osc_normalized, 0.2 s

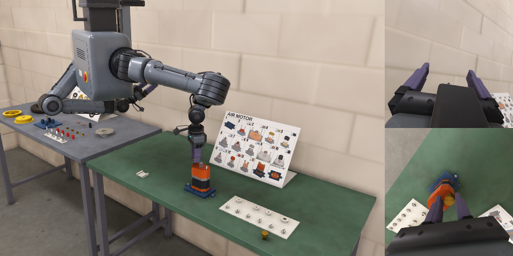R 303 -289 1008, 0 0 -100, 23 97 0, 31. L 328 233 1246, 86 0 51, 0 -100 0, 94. Base. Camera -401 -1396 1640, 49 80 -35, 85 -52 2

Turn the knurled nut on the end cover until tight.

[0.000, 0.000, 0.000, 0.000, 0.000, 0.679, 0.33, 0.000, 0.000, 0.000, 0.000, 0.000, 0.000, -1.00, 0.000, 0.000, 0.000]
